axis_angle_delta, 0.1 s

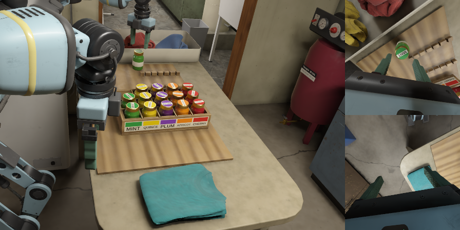R 379 -323 1040, 0 0 -100, 0 100 0, 110. L 446 538 904, -1 -1 -100, 86 -50 0, 58. Base. Camera 451 -842 1470, 11 82 -55, 99 -5 13

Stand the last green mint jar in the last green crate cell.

right position: 0.0 0.0 0.0
left position: 0.0 0.5 -1.0; rotation: 0.87 -0.48 0.10 0.3
base: 0.0 0.0 0.0
